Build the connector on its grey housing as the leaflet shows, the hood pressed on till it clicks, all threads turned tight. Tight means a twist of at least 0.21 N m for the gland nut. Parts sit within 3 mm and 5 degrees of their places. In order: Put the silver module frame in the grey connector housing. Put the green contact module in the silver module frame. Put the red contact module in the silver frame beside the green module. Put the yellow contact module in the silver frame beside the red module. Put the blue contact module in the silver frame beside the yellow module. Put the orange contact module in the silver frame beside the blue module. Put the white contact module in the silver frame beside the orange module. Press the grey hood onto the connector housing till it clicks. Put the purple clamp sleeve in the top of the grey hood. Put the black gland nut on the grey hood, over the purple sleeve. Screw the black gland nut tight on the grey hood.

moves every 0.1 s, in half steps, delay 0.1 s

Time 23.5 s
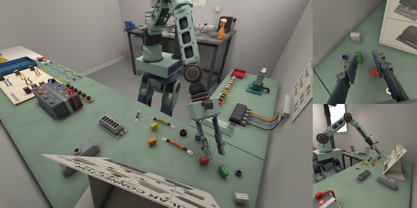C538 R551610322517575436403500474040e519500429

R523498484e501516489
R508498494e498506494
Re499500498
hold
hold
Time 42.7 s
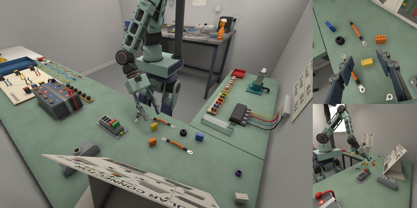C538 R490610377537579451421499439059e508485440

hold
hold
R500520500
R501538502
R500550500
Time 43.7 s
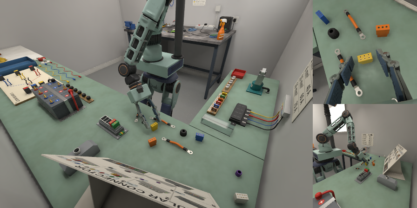C538 R490626377538579452421500439059e509497428

hold
R501500502500500500464
hold
R500500500
hold
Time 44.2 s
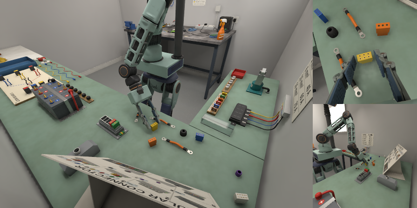C538 R490626377538579451421500439035e509497428

hold
hold
R500496500
R500474500
R496448501
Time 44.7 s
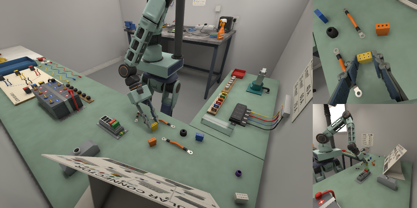C538 R490624377538579451421500439034e509495429

R480422503500498500500
R460412504502494499500e475448550
R422432505502490499500e460476516
R394464507499486498500e441508480
R377482508499484498500e426528461
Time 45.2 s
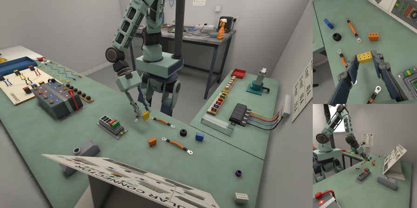C538 R474606378541579454426500433034e499486436

R373486510500484500500e421536460
R373488510500486500500e418540463
R378492509498486501500e416544467
R389510508498486501500e417550471
R411530506500490500500e426554474
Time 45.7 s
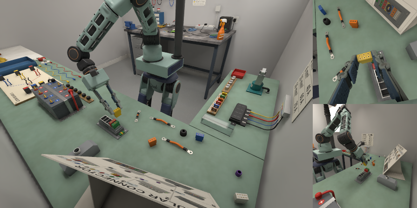C538 R441604381548579461436500423034e477498426

R451544503500496500500e452548477
R486548501
R502532499
R502510499498500501500
hold
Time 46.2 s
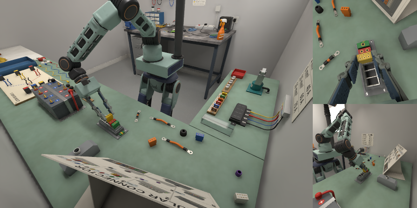C538 R434613381549578462438500421034e469506423

hold
hold
R502504499
R502506496
R502510496
R502510499
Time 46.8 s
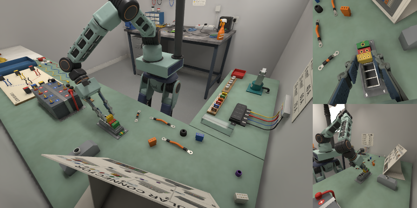C538 R435614381549579462438500421034e469507422

R500510500
R500510500
R500512500
R500512500
R500512500
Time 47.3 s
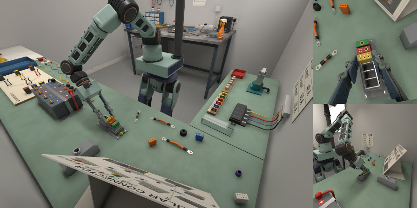C538 R435617381549578462438500421034e468508421

R500512500
R500512500
R500508500
R500506500501502502500
hold
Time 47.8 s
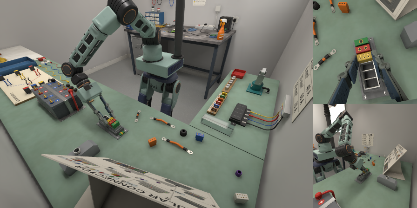C538 R435619381549578461438500422034e468509421

hold
R500502500
R500500500500500500512
hold
hold
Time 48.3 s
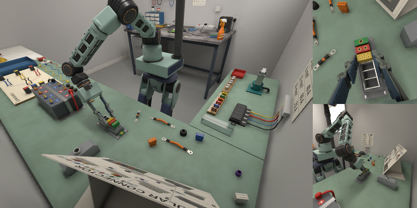C538 R435619381548579461438500422046e468509421

hold
R500494500
R500476500
R506456501500502500513e519474511
R529444495500510500500e545454518
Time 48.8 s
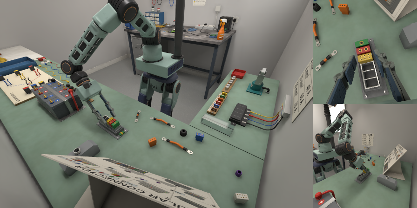C538 R435614381548579461437500422047e470506423

R559442487500518500500e568438528
R586462481500528500500e585434535
R604488477500534500500e594442539
R613502475500536500500e594450543
R613504475502536499500e591454548
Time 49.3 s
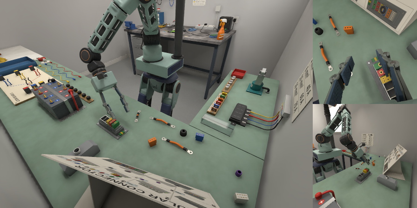C538 R459606376535578449418499442059e493490432

R612504478502538499500e586460552
R612506478500538500500e583466554
R612506478500536500500e579474555
R614506477500536500500e579484555
R614506477500538500500e582492553
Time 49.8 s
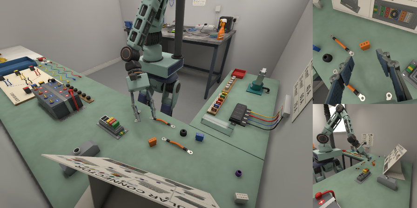C538 R490608370516579440403500474059e516481447

R614504477500538500500e585502550
R610506478502536499500e587514546
R611508479502536499500e594528546
R615508479500538500500e597536546
R614506480500538500500e578536535
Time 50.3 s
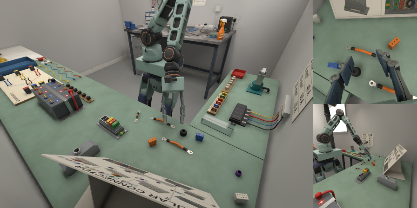C538 R520609364493579439401500510059e540486460

R609506481500536500500e548530516
R598504482500532500500e523524494
R576502484499526498500e510518484
R550502489499518498500e505514484
R525502493500508500500
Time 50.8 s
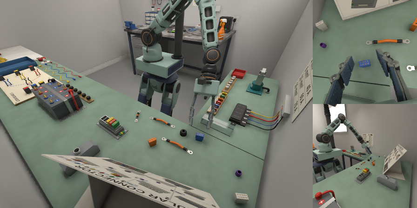C538 R544610359477579443407500537059e547492459

hold
hold
hold
hold
hold
R500518503
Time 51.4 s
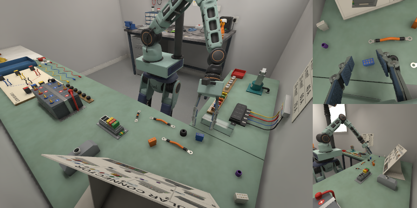C538 R545610359477579443407500538059e547493459

R500538503
R500552500
R500554500
R500550503
R500540503
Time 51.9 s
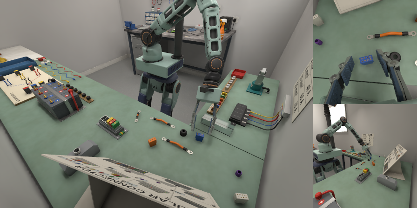C538 R545622359477579443407500538059e554502457

R500524500
hold
hold
hold
hold
R498500501500502500464
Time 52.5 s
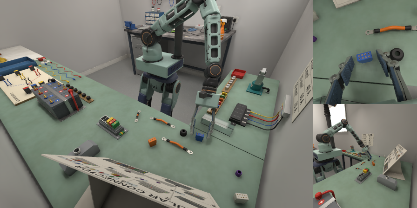C538 R545626359477579443407500537059e556504456

hold
hold
hold
hold
hold
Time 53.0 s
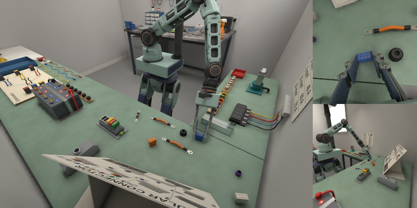C538 R545626360476579443408500538034e556504456

R502496499
R502476499
R497450500500498500500
R481426505500494500500
R461416508500488500500
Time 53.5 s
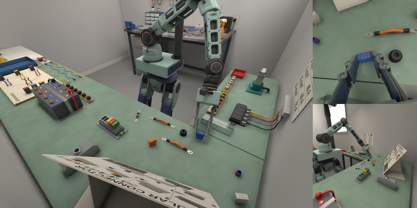C538 R544618360477579443407500537034e550496458

R429434513500478500500
R401464519500468500500
R387484525500464500500e497486522
R385492529500464500500e502500503
R383494525498464501500
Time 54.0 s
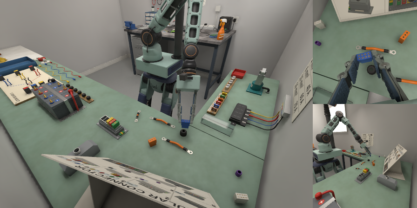C538 R520606365494579439401501511034e543486464

R384494524498464501500
R384494524500464500500
R384494524500462500500
R384494524500462500500e419510416
R383496525500462500500e412520414
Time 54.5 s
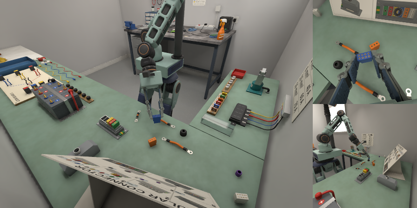C538 R486604373517579441404500473034e527488446

R383496525500462500500e400524418
R381494527500464500500e394530426
R384494527500464500500e391536435
R383496528500464500500e384540443
R383498525500464500500e383546454
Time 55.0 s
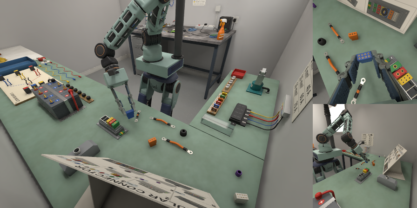C538 R457603379535579450418501443034e498497426

R386502526498464501500e383550464
R402516523498470501500e395554473
R419534520498476501500e410556479
R456546509498488501500e446546483
R487548503e477534487
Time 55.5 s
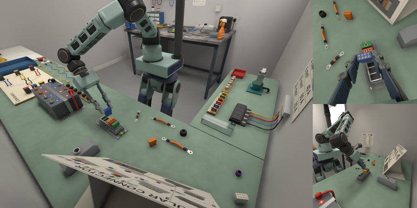C538 R430608385549579462437501422034e472511419

R502530499
hold
R500500500500500500500
R500500500
hold
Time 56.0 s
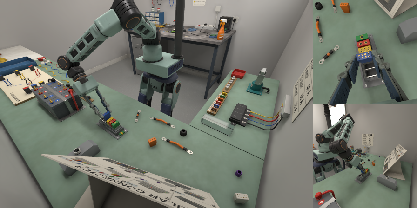C538 R430613385548579461437500422034e471513418

R503502498
R503506495500498500500
R502510496
R500510500
R500510500
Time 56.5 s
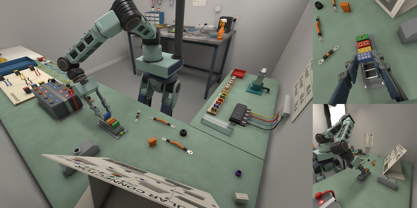C538 R431615385549578462438500421034e471514418

R500512500
R500514500
R500518500
R499502498500500500500
R500502500501500502500
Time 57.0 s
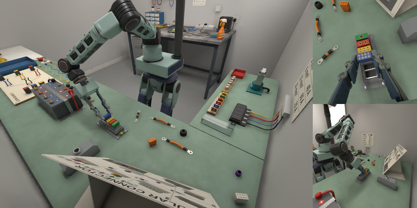C538 R431615385550578462438501421034e470515418

hold
hold
hold
hold
R503494500
R503488500
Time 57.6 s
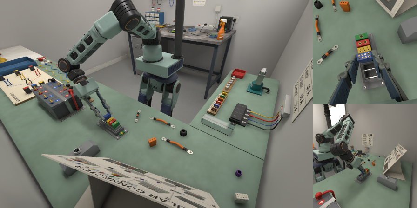C538 R431615385549578462438500421034e471514418

R500490500
hold
hold
hold
hold
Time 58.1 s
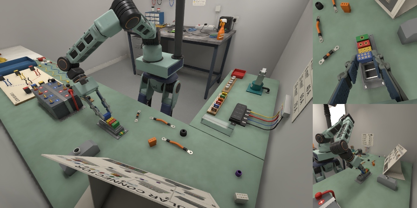C538 R431614385549578462438500421034e471513418

hold
hold
R498500501
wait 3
R500500497501500502500
R499504493501498502500
R499506493
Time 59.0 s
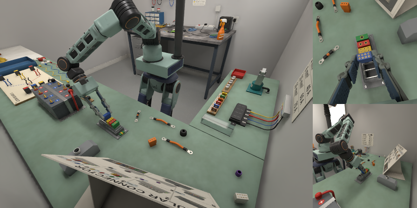C538 R431614384549579462438500421034e471513418

R500510497
R502510499498500501500
R500510500
R500512500
R500512500
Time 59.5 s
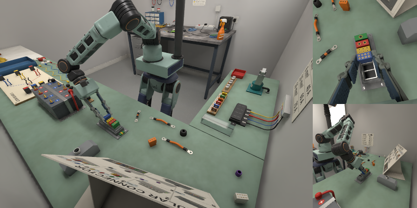C538 R431617384549579463439500421034e470515417

R500512500
R500512500
R500512500
R500510500e501512494
R500508500
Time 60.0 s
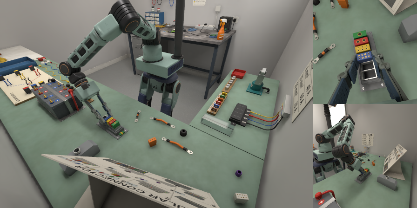C538 R431619384549579462439500421034e470517417

hold
hold
R500504500
R499500498500500500512
hold
hold
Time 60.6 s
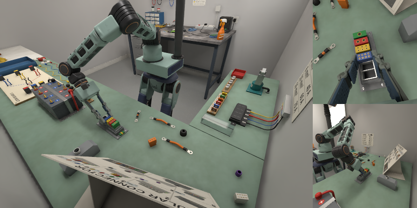C538 R431619384549579463439500421041e470517417

hold
R500494500
R500474500
R506454498501502502513
R530444487501506502500e544456511
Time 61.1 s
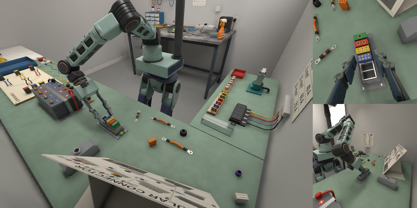C538 R431614383548579462438500421047e472513418

R558444470500512500500e568450513
R584468458500518500500e585456515
R599494451500522500500e594464516
R605506446500524500500e595472517
R605508446502524499500e593476521
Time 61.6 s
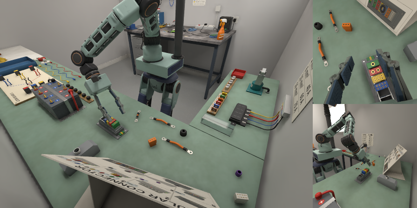C538 R453607372541579454426499433059e495502422

R606510448502524499500e592480527
R606510448500524500500e590482531
R603508450500524500500e584486533
R594508455500522500500e576492532
R573508463500516500500e555496525
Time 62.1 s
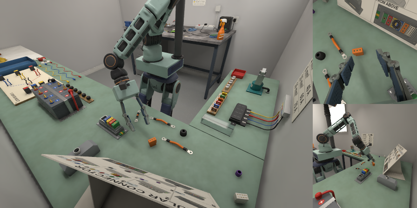C538 R481610358529579447412500452059e518498430

R552504475500512500500e536498517
R526500488
R509500495
hold
hold
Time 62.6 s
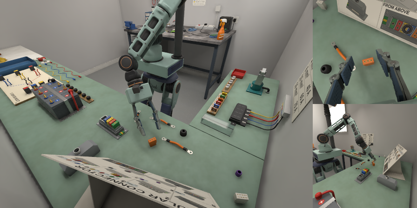C538 R488610354526579445410500457059e523498433

R498518501
R497538500
R499552498497500500500
R499554498e502542470
R500550500e505542474
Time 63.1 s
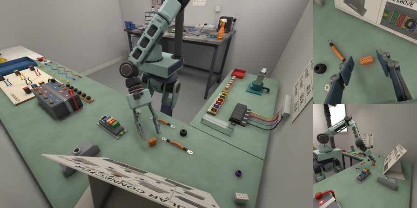C538 R488620354527579444410500456059e523505427

R499540498e502532480
R498522501
hold
R501500502500498500500
hold
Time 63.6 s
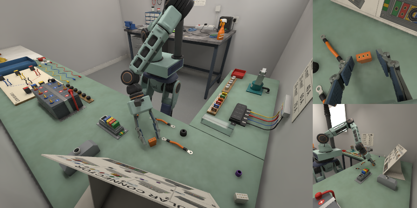C538 R488626354527579444410500456059e523509424

hold
R502498499500500500464
hold
R500500500
hold
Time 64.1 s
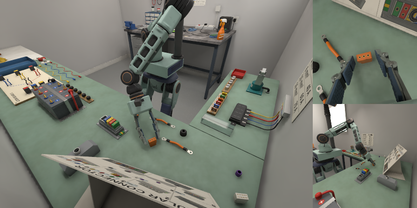C538 R488626354527579444410500456042e523509424

hold
hold
hold
hold
R500496500
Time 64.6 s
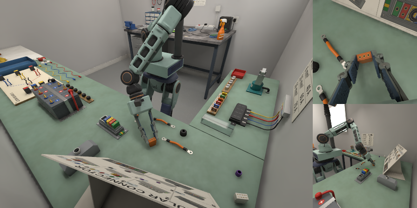C538 R488626354527579444410500456034e523509424

R500474500
R496448501
R480424510500496500500e486448531
R459414522500492500500e472446529
R430434537502486499500e449464509
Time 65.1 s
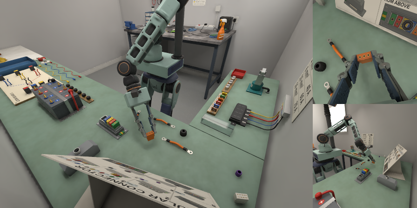C538 R484611357528579445412499453034e520498431

R403460551502480499500e426486484
R391480555499478498500e414504471
R387488557500476500500e409514467
R387492560500476500500e405520470
R389492559500478500500e402524475
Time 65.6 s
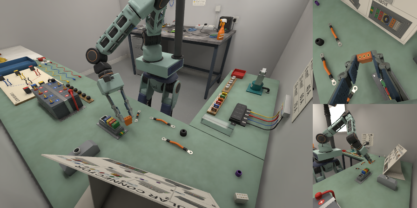C538 R455604372539579452423500436034e497499424

R390492561500478500500e400528482
R392496559500478500500e401532486
R402512553500480500500e405540488
R421530542500484500500e419544490
R456546524e449540489
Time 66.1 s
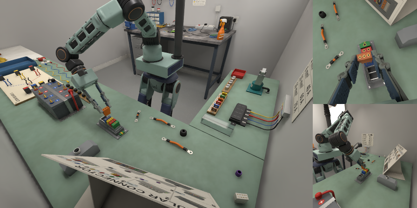C538 R428606387549578461437501422034e471509420

R486550508e479532489
R502532499500500503500
hold
hold
hold
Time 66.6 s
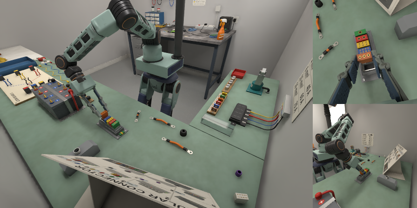C538 R426613388548579462438500422034e468513419

R500500500
R500504497
R502508496
R502510496
R500510497
R500510500
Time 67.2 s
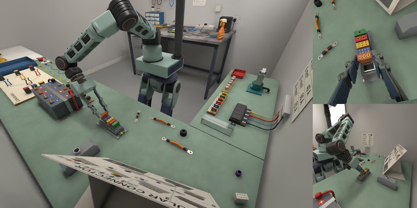C538 R427614387548579462438500422034e468514418

R500512500
R500512500
R500512500
R500512500
R500512500
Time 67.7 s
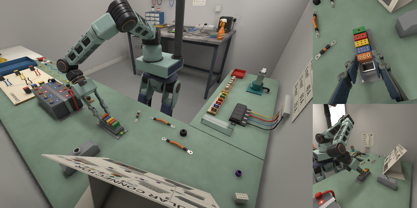C538 R427618387548579462438500422034e467516418

R500512500
R500508500
hold
hold
R500504500
R500500500500500500512
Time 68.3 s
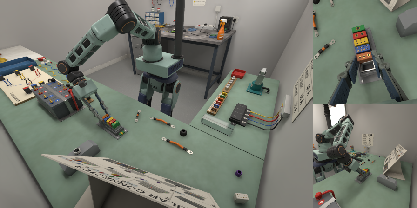C538 R427619387549578462438500422034e466517418

R500498500
hold
hold
R500496500
R500476500
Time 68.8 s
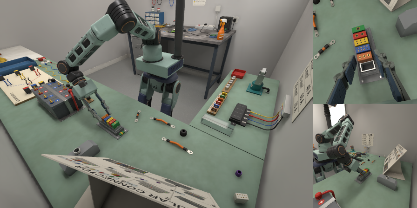C538 R427618387549578461438500422046e466516418

R500456500
R500466500e500470516
Re483468524
Re472466529
Re469466532
